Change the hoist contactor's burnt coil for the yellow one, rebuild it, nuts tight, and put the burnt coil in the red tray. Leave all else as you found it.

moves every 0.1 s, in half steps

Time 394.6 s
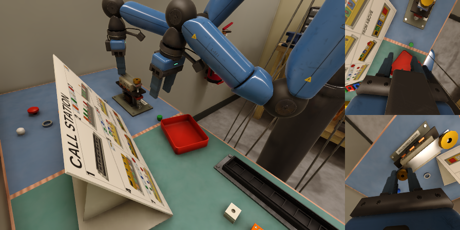C536 R451576429500600500527500404029e529532439 L493571378479597509564507577050e570551345

R498498499500390500500
R498500499500392500500
R498500499500392500500
R498500499500390500500
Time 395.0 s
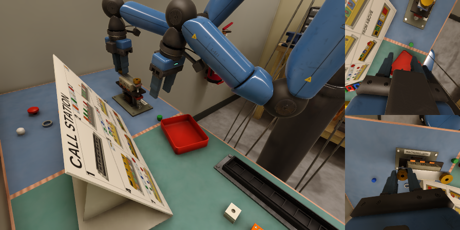C536 R451576429500600500589500455029e529532439 L493571378479597509564507577050e570551345

R498500499500390500500
R498500499500392500500
R498500499500392500500
R498500499500392500500
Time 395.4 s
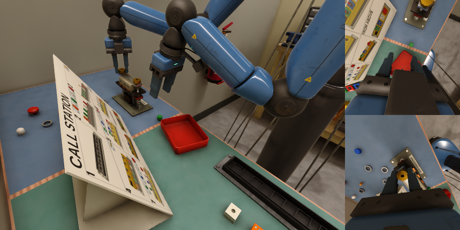C536 R451576429500600500594500535029e529532439 L493571378479597509564507577050e570551345

R498500499500398500510
R498500499500426500509
R498500499500460500500
R498500499500502500500
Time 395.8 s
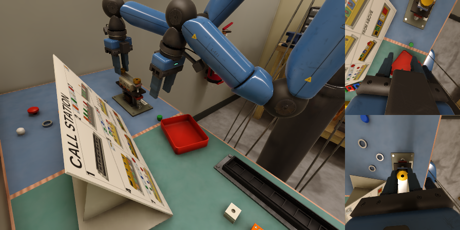C536 R451576429500600500561500579029e529532439 L493571378479597509564507577050e570551345

R498500499500540500500
R500500500500576500500
R502500501500598500500
R503500499500606500500
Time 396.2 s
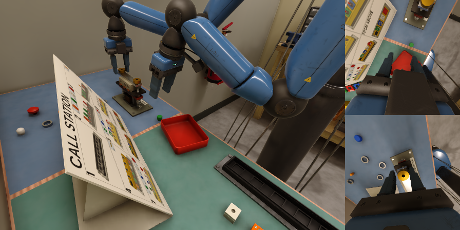C536 R451576428500600500592500540038e529532439 L493571378479597509564507577050e570551345

R503498499500610500500
R502498501500610500500
R500500500500610500500
R500500500500608500500
